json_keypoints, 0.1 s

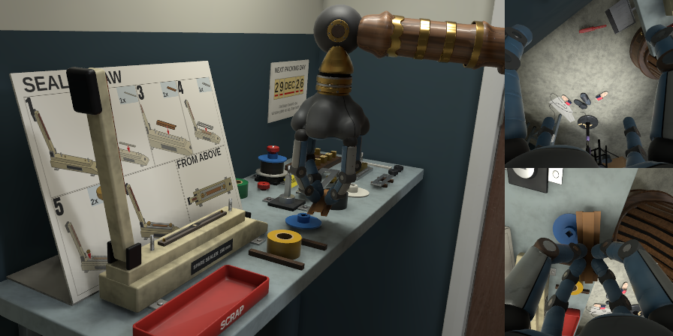R 406 -213 76, 1 -2 -100, -71 70 -2, 14, tips 0 -17 177, 17 2 177, 2 17 177, -17 -2 177. L 678 408 285, 0 0 -100, 0 -100 0, 195, tips 0 110 179, 110 0 179, 0 -110 179, -110 0 179. Base. Camera 270 694 365, 28 -92 -26, -95 -30 5
{"right": {"points": [405.4, -210.1, 195.8, 418.7, -224.8, 76.2, 394.1, -200.8, 75.4], "thumb": [0.0, -17.2, 177.1], "index": [16.9, 1.8, 176.9], "middle": [2.1, 16.8, 177.3], "ring": [-17.4, -2.3, 177.4]}, "left": {"points": [678.6, 408.4, 404.8, 678.3, 300.6, 284.8, 678.4, 516.0, 284.7], "thumb": [0.0, 109.7, 178.9], "index": [109.8, 0.0, 178.8], "middle": [0.0, -109.8, 178.8], "ring": [-109.8, 0.0, 178.8]}, "base": [0.0, 0.0, 0.000]}

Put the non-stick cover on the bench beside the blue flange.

{"right": {"points": [384.5, -250.1, 183.2, 392.8, -260.6, 63.5, 378.0, -247.1, 63.0], "thumb": [0.0, -14.0, 175.3], "index": [12.2, -0.3, 174.2], "middle": [-0.4, 11.5, 174.6], "ring": [-11.6, 0.2, 174.5]}, "left": {"points": [678.7, 408.3, 404.6, 678.4, 300.7, 284.6, 678.5, 516.1, 284.7]}, "base": [-0.2, 0.1, 0.000]}
